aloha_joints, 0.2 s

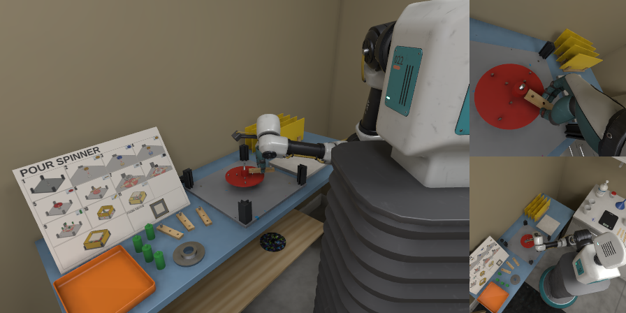R joints -11 20 115 -19 -105 85, 288 -422 84, -2 1 -100, 5 -100 -1, 17, tips 15 30 124, 24 63 125, 6 63 125, -10 42 56, -22 41 51. Torso joints 442. Base. Camera 332 481 573, 6 -90 -44, -100 -4 -5
[-0.188, 0.341, 2.016, -0.327, -1.838, 1.492, 0.18, 0.015, 0.030, 0.124, 0.024, 0.063, 0.125, 0.006, 0.063, 0.125, -0.010, 0.042, 0.056, -0.022, 0.041, 0.051, 0.442, 0.000, 0.000, 0.000]

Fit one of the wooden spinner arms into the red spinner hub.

[-0.192, 0.335, 1.991, -0.334, -1.809, 1.496, 0.03, 0.016, 0.044, 0.120, 0.023, 0.057, 0.123, 0.006, 0.057, 0.123, -0.011, 0.042, 0.057, -0.021, 0.040, 0.052, 0.442, 0.000, 0.000, 0.000]
